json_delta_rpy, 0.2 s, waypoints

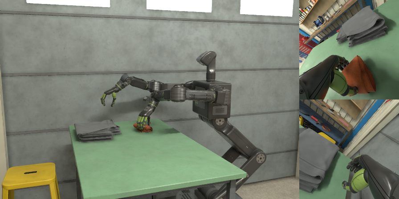R 727 -188 978, 17 2 -98, 98 3 17, 40, tips 15 19 125, 21 74 126, 4 74 125, -13 75 122, -28 76 109. L 507 16 854, 0 -1 -100, -87 -49 1, 68, tips 15 -5 125, 21 -89 126, 4 -87 125, -13 -88 122, -28 -88 109. Base. Camera 903 1821 1329, -23 -96 -16, -97 23 0

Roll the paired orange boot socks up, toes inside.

{"right": {"position": {"x": 0.0, "y": 0.1, "z": 0.0}, "rotation": {"roll": -0.1, "pitch": 0.0, "yaw": 0.0}, "thumb": {"thumb_x": 0.1, "thumb_y": -0.3, "thumb_z": 0.0}, "index": {"index_x": 0.0, "index_y": 0.1, "index_z": 0.0}, "middle": {"middle_x": 0.0, "middle_y": 0.1, "middle_z": 0.0}, "ring": {"ring_x": 0.0, "ring_y": 0.1, "ring_z": 0.0}, "little": {"little_x": 0.1, "little_y": 0.2, "little_z": 0.0}}, "left": {"position": {"x": -2.5, "y": -1.3, "z": 0.9}, "rotation": {"roll": 0.4, "pitch": -0.1, "yaw": 0.0}, "grip": 0.63, "thumb": {"thumb_x": 0.0, "thumb_y": -4.0, "thumb_z": 0.0}, "index": {"index_x": 0.0, "index_y": 4.0, "index_z": 0.0}, "middle": {"middle_x": 0.0, "middle_y": 3.5, "middle_z": -0.1}, "ring": {"ring_x": 0.0, "ring_y": 5.0, "ring_z": 0.0}, "little": {"little_x": 0.1, "little_y": 3.3, "little_z": -0.2}}}
